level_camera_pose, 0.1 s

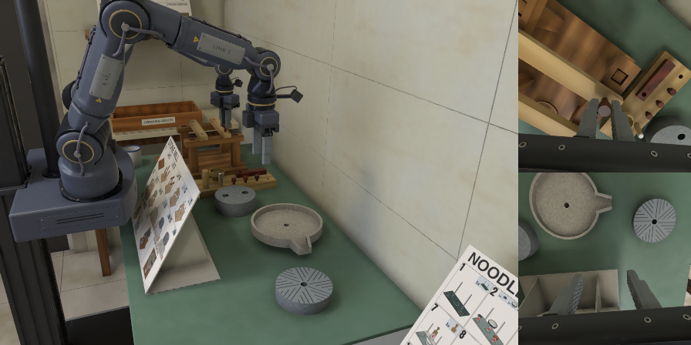R 8 403 1017, 0 100 0, 34 0 -94, 59. L -126 517 1618, -1 100 1, 77 1 -64, 16. Base. Camera 726, 0 41 91, 100 -1 0
R502601504500600500534500406059 L468629654499600501577501436016 B500500500

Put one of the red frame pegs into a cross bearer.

L468631654500600501577501436000
